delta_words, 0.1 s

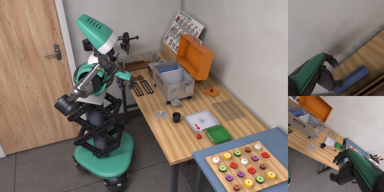R -136 866 1299, 0 100 0, 98 0 22, 34, tips 15 22 125, 24 71 125, 7 71 125, -10 40 66, -21 39 59. L -201 1156 2335, -1 100 0, 25 0 -97, 48, tips 15 -15 124, 23 -78 125, 6 -79 125, -10 -40 66, -22 -39 60. Base. Camera 1265, -2 58 81, 100 4 0

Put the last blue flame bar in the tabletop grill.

R right 0t500500500m500501500r500500500l500500500 L down 30 ccw 3 close 1t500500500i500500500m500500500r500500500l500500500 B500500500
